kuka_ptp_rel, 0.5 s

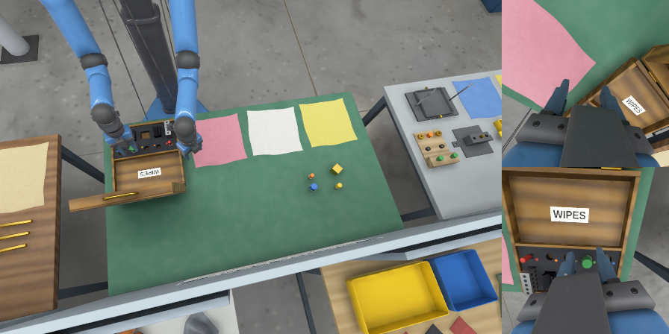R joints -12 11 99 0 -98 -2, 535 -123 112, 20 4 -98, 23 -97 1, 40. L joints -9 27 76 0 -103 42, 589 138 106, 0 -1 -100, 55 -84 0, 60. Torso joints 801. Base. Camera 1061 220 1166, -32 14 -94, 20 98 7

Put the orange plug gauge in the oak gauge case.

R: PTP_REL {A1 -1.43, A2 0.72, A3 -1.01, A4 -0.04, A5 0.37, A6 0.88}
L: PTP_REL {A1 0.04, A2 0.25, A3 -0.52, A4 -0.27, A5 0.12, A6 0.06}
L: GRIP(63.2)
